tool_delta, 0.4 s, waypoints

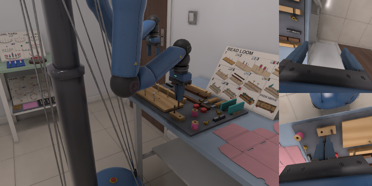R 170 398 879, 0 100 0, -51 0 86, 7. L 87 330 1428, 0 100 0, -51 0 86, 94. Base. Camera 515, -1 39 92, 100 2 0

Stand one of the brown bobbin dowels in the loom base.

R489585486501500500494 L499500501 B500499500
